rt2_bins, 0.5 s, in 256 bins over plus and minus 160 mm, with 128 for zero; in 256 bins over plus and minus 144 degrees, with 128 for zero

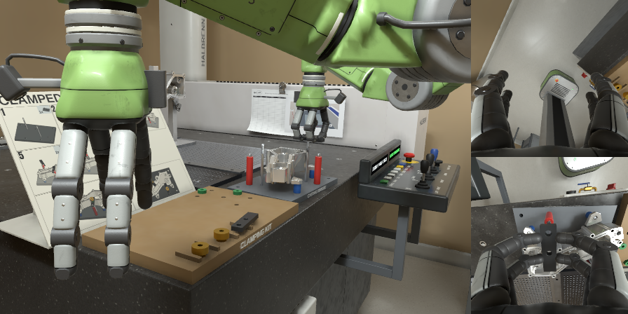R 438 -406 979, 1 0 -100, 20 98 0, 17, tips 19 -17 129, 18 16 129, -18 16 130, -18 -17 130. L 415 396 1025, 0 0 -100, 49 -87 0, 126, tips 18 74 147, 18 -74 147, -18 -74 147, -18 74 147. Base. Camera 174 664 1157, 40 -89 -20, -91 -42 2

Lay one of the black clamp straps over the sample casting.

0 127 129 122 128 129 128 251 128 128 128 128 128 128 128 128 128 128 128 128 128 128 128 128 128 128 0 128 128 128 128 128 128 128 128 128 128 128 128 128 128 128
